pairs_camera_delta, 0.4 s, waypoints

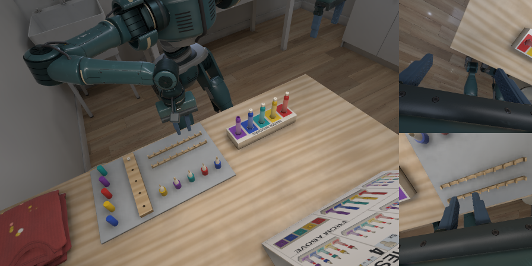R -52 -14 724, 15 65 75, -93 35 -11, 24. L 425 -361 757, 14 64 75, -77 54 -32, 110. Base. Camera 640, -14 -64 -75

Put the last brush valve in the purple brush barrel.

R: position x=-142 y=+59 z=+23 rotation rx=+0.8 ry=+2.3 rz=+3.2 | L: position x=+0 y=+0 z=+0 rotation rx=+0.0 ry=+0.0 rz=+0.0 | base forward=+0 left=+0 turn_left=+0.0
